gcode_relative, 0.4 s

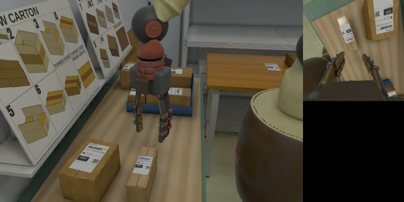R 474 119 143, 0 -3 -100, 92 -39 1, 63. Camera 409 708 542, 10 -88 -47, -99 -10 -1

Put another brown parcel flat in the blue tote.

G91 G1 X10.7 Y65.8 Z-13.4 A0.3 B0.1 C13.5 S62.6
